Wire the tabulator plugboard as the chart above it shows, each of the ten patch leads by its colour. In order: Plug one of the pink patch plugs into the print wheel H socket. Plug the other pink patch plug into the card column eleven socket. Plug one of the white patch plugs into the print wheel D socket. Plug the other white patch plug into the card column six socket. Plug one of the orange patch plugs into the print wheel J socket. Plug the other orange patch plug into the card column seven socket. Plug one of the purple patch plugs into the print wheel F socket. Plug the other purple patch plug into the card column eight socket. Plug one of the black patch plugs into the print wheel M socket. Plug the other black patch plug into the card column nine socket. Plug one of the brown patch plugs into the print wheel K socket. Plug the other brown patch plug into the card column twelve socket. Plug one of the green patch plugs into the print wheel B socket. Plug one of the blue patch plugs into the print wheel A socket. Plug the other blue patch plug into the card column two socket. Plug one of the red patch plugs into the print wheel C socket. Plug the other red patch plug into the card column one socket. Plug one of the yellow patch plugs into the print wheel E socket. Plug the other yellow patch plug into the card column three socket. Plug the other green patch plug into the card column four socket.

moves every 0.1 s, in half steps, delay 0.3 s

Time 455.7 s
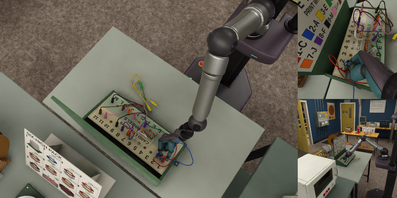C571 R515811289482553417422543545000t505535624i517553625m507545563r490543556l478542550e562706375

R498498502t510497500i498509501m500499509r500497507l501498507
R500498502t510497500i498510501m500499505r500499505l500499505
R499496504t508499500i498511501l500499503
R501492508500498498500t506501499i498511501m499500502r500500502l500500502
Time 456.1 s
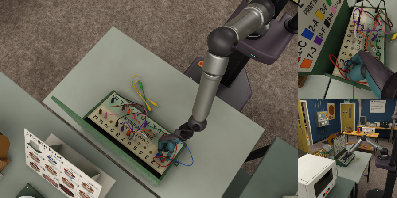C571 R515811289483554418422544545003t508531625i517554625m507544568r490541560l479540554e562706375

R505488511501498496500t504501499i498511501r500500502
R504484515t500501500i498511502r500500502
R504484513t498500500i498510501m500500502r500500502l500500502
R503488510i499507501
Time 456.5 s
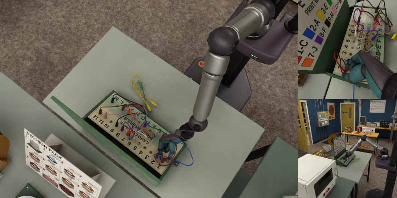C571 R516810289484554418422545545006t517530624i516560624m506544572r490541564l478539558e562705375

hold
Ri500500501l501500500
Ri500498500
Ri500496500
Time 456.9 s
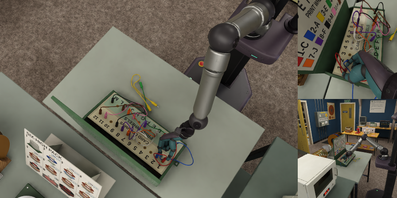C571 R517808290484554418423545545011t515531624i514569626m506544574r490541566l478539560e562702377

Ri501495499
hold
R502498502
R504498501i500499500
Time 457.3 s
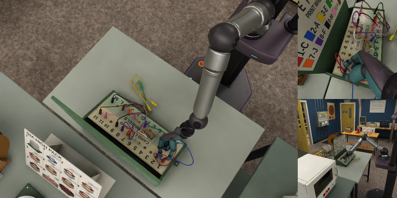C571 R517808291484554418423545545009t515531624i515565626m506544574r490541566l479539559e562702377

hold
hold
hold
R500498502
hold
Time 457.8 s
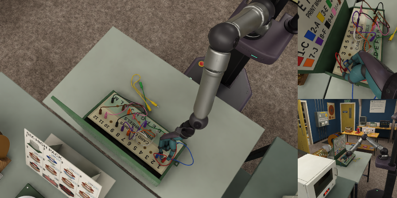C571 R517808290484554418423545544008t515531624i516563626m506544574r490541566l479539559e562702377

hold
R502498502t500501500i500498499
Rt500505499i500493498m500500498r500500498l500500499
R504498501t500504500i500496500m500500501r500499500l500499500
Rm500500501
Rt499502501i499503501m500500501l500500501
Rt500503500
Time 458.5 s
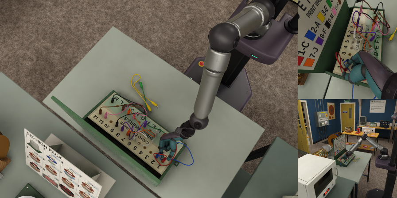C571 R517808290484554418423545544003t515533624i516559624m506544573r490541565l479539559e563702377

Rt500504500
Rt500505500
Rt500502499i500497499
Rt500506498i501492498m500500498r500501499l500500498
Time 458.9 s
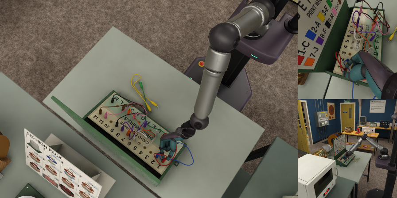C571 R518808290484554418423545544002t515536624i515561625m506544574r490540566l479539560e563702377

Rt500508497i501490497m500500497r500500497l501500497
Rt500507498i501492498m500500497
R497502504498500502500m500500497r500500497l501500497
R496508501499502504500t501508498m500500497r500500497
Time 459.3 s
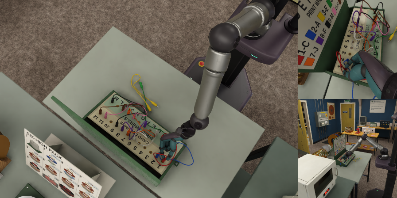C571 R518808290484554418423545545000t515537624i516559625m506544573r490540564l479539558e563702377

R496514501499502506500m500500497l500500498
R498520498501502510500m500500497r500500497l500500498
R501524496500504512500
R503526494500504512500m500500497r500501498l500501498
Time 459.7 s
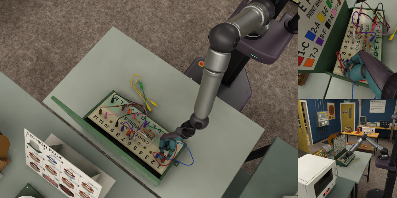C571 R517808290483554417422544545000t515536625i516556624m506544569r490540561l479539555e563703376

R505528495500504512500
R503524494498504512500
R501524494m500500499r499502499l500501499
hold
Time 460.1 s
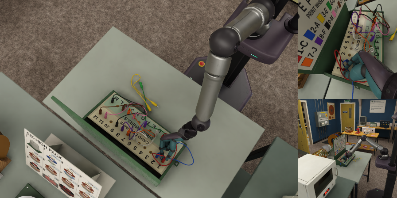C571 R517811290477552418420538547000t516536625i517554624m506544566r490540558l479540553e564706373

R499508496500500502500
hold
hold
R494498497497498494500l500500501
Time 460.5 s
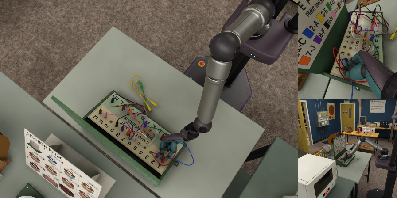C571 R517813290475552419420536548000t514540624i517554624m506544565r490542557l478541552e564709371

R493494495498496486500t502501499i500501500m500500502r500500502
R490490497496496485500t501495500i499505501m500498504l500499503
R492490497497496492500t502491501i499508502m500499508r500499505l501498506
Rt502491502i499508502l500499504
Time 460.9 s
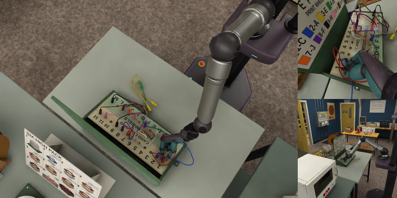C571 R517813290477553419421538547000t514540623i517554624m507544565r490542558l478541552e564708372

R498492500t503493501i499506501m500501504l500499503
R499488504497498496500i499504500m500501502r500500502l500500504
R501480506497496490500t500499500i499504500r500500502
R501476508r500500502l501500504
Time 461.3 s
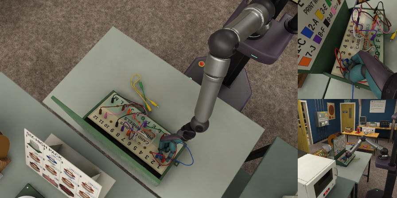C571 R517812289480554418421541546006t515531625i515562625m507543573r490541563l478539557e563707373

R501478508
R501484506t500501500r500499501l501500500
R501492504i500499500l500500498
Ri500498500
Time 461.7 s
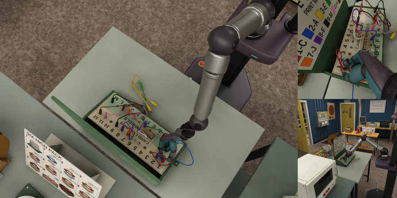C571 R517809290484554417423545545010t515530625i515565625m507544574r490541565l479539561e562703376

hold
hold
Ri500499500
Rt500503499i501497499
R500496500t500508498i501493498m500500498r500500498l500501498
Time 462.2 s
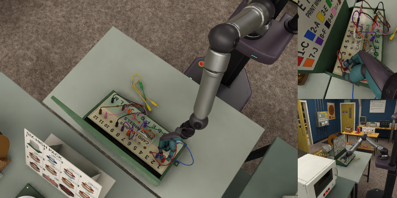C571 R517808290484554417423545544008t515531625i515563625m507544574r490540566l479539560e562703376

R498496498t499505500i500496500m499500500r500500501l501500500
Rr500500501
Rt500501501i499504501l500500501
Rt500504500
Rt500505500
Rt501503499i501495499
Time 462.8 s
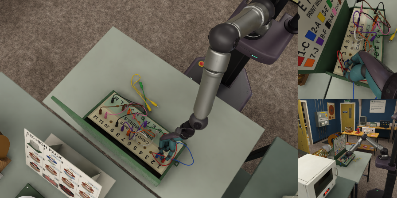C571 R517808290484554417423545544001t515536624i516559625m506544574r490540566l479539560e563703376

Rt501507497i501490498m501500497r500500497l501500497
Ri501491498
R502502502t501506498m500500497r500500497
R502508502500500502500t501504499i501496499m500500497r500500497l500500498
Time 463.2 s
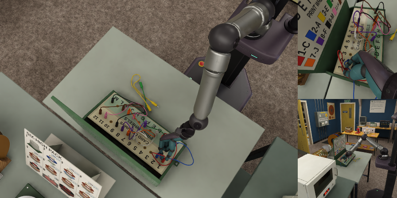C571 R517808290484554417423545544000t515537624i516560625m506544574r490540565l478539559e563703376

R504516503499502506500m500500497l500501498
R502522500501504510500m500500497r500501498
R502526498500504514500
R503526496500504516500t501506498i500496499r500501499l500500499
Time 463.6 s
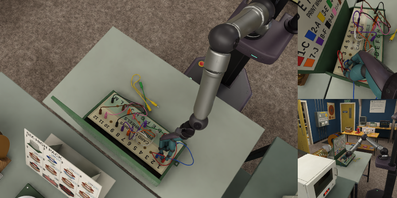C571 R517809290483554417422544545000t515536624i516558625m506544570r490540561l479540556e563703376

R501528496500504516500t500507498m500500499r500501499
R499532494500506516500t499508498i500496499m500500498r500501498l500501498
R499524494500504514500m500500498
R501516494t502506498m500500498
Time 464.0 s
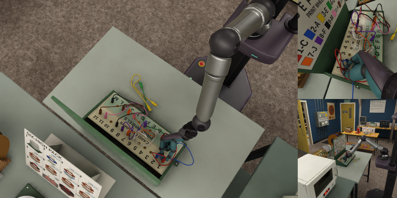C571 R517812290477552418420538546000t515537624i516556625m506544568r490541560l478540554e564707372

Ri500498499r500500499
hold
R499512496494500501500
hold
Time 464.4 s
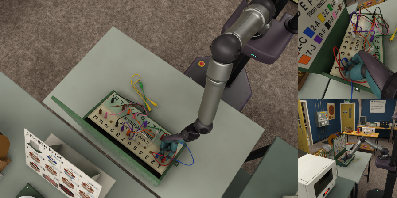C571 R517814290473553420419532549000t514540623i517554624m506545565r490542558l478541553e565710370

hold
R495502495493498491500
R491494495492494481500t501501500i500501500m500500502r500500502l500500502
R491492495492494483500t501494501i499505501m500499505r500499504l500499504
R493492495t501490502i499508502m500500505l500499503
